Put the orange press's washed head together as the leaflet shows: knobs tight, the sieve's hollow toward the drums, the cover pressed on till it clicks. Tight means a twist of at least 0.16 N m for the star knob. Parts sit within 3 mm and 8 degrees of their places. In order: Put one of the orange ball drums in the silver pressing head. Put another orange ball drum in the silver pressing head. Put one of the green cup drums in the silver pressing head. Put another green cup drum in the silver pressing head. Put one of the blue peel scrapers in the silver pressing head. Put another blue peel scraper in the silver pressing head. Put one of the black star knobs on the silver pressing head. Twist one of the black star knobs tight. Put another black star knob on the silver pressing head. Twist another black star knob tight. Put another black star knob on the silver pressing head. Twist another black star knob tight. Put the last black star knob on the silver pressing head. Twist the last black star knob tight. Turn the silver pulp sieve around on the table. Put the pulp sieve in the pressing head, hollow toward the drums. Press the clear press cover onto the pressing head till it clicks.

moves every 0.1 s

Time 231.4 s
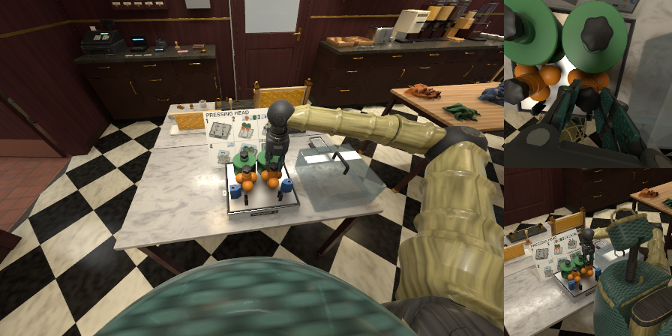C546 R523624375500600500599500486035e637573341

R500499500500549500500e500499500
R500499500500549500500
R500499500500548500500e500500500
R500499500500545500500
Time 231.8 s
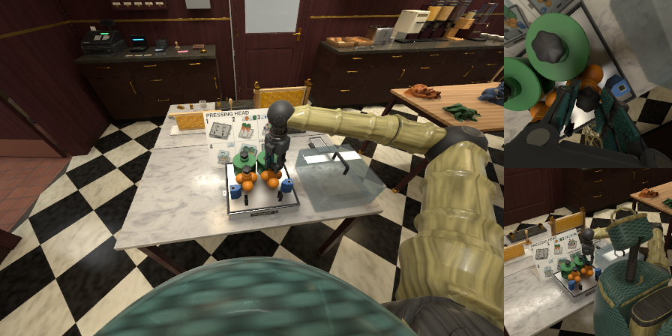C546 R523625375500600500566500425036e637573341

R500499500500531500490
R500499500501513500490
R500499500501505500490
hold
R501499500
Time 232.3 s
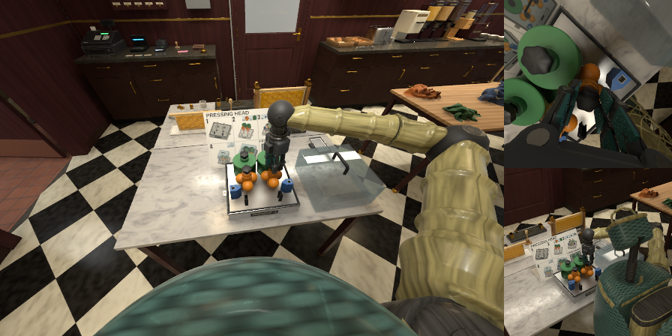C546 R523625375500600500552500415035e637572341

hold
hold
R501499500500502500520
hold
hold
